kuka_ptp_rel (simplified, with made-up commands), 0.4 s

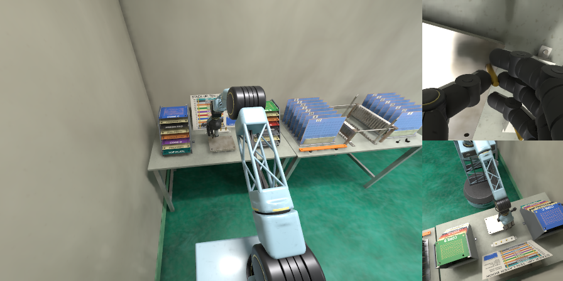R joints -2 56 3 71 0 42 -12, 942 76 84, 18 6 -98, 95 26 19, 5, tips 0 -13 175, 30 5 176, 0 15 178, -30 5 176. Torso joints 500. Base. Head -6 43. Camera 23 194 877, 73 -8 -68, -11 -99 0

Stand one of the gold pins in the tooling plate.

PTP_REL {A1 0.00, A2 0.52, A3 0.00, A4 0.07, A5 -0.01, A6 -0.60, A7 -0.02}
GRIP(0.0)
